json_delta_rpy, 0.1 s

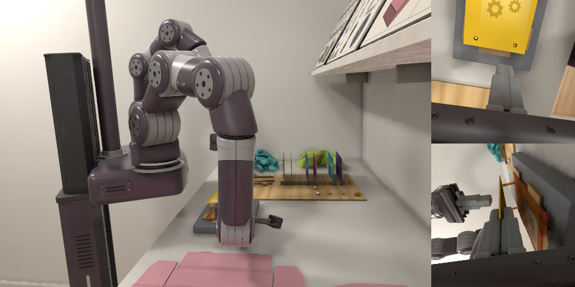R 242 -234 68, 29 95 -11, -5 -10 -99, 6. L 264 -84 100, -11 -23 -97, -91 42 0, 0. Base. Camera 13 -1036 356, 22 96 -16, 97 -24 -6

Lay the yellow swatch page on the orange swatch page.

{"right": {"position": {"x": 0.1, "y": -0.1, "z": -2.0}, "grip": 0.00}}
